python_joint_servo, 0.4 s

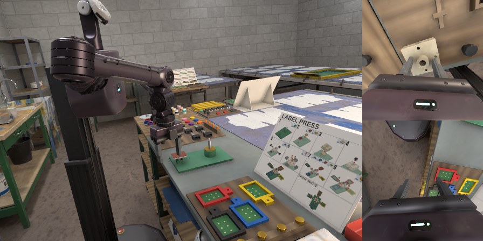R joints 127 69 -136 130 -74 2 -159, 353 -289 211, 0 0 -100, 82 57 0, 70. L joints 85 106 -126 118 -52 -16 -87, 229 446 55, 1 0 -100, -5 -100 0, 50. Torso joints 813. Base. Camera 429 -1051 575, -3 96 -29, 100 0 -9
right.servo_j([2.209, 1.209, -2.368, 2.263, -1.290, 0.042, -2.781])
right.gripper.move(0.070)
left.servo_j([1.489, 1.845, -2.192, 2.052, -0.911, -0.286, -1.518])
left.gripper.move(0.050)
torso.move(0.813)
base.move(0.000, 0.000, 0.000)

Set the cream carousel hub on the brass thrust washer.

left.servo_j([1.489, 1.840, -2.193, 2.048, -0.912, -0.284, -1.516])
left.gripper.move(0.021)
